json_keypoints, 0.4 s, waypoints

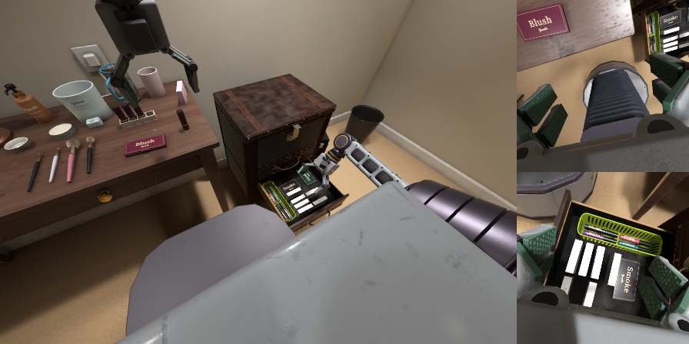R 379 -462 482, 0 59 -81, 100 0 0, 112. L 506 -34 957, 0 0 -100, 0 -100 0, 112. Camera 90 -38 1150, 54 -29 -79, -48 -88 0
{"right": {"points": [378.5, -532.4, 578.7, 312.6, -461.4, 482.0, 444.4, -461.9, 481.6]}, "left": {"points": [506.4, -34.2, 1077.3, 505.9, -100.0, 957.1, 505.9, 32.0, 957.4]}}

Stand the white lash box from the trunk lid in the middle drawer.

{"done": true}
